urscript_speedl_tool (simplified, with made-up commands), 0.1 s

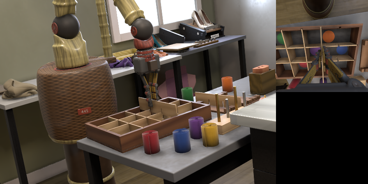R -3 409 1566, 0 100 0, 82 0 57, 3. Camera 498, -3 23 97, 99 14 0

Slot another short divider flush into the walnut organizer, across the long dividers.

speedl(in_tool([0.000, 0.000, 0.000, 0.00, 0.00, 0.00]), a=5)
rq_move(254)
